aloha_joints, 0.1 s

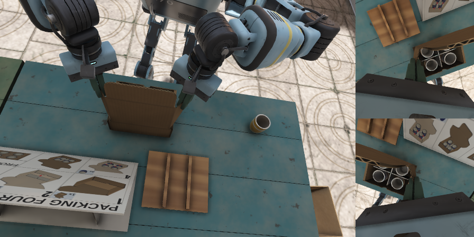R joints 132 22 -74 79 89 -96 14, 617 -86 183, 20 17 -97, 68 -73 1, 2. L joints 144 32 -90 92 97 -88 37, 583 129 185, 24 -9 -97, -41 -91 -2, 2. Torso joints 293. Base. Camera 879 104 697, -44 4 -90, -23 96 16
[2.512, 0.551, -1.576, 1.603, 1.701, -1.533, 0.641, 0.02, 2.298, 0.384, -1.283, 1.370, 1.546, -1.671, 0.246, 0.02, 0.293, 0.000, 0.000, 0.000]

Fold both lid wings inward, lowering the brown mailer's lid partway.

[2.538, 0.513, -1.606, 1.630, 1.668, -1.544, 0.946, 0.00, 2.322, 0.371, -1.323, 1.417, 1.524, -1.670, 0.549, 0.00, 0.294, 0.000, 0.000, 0.000]
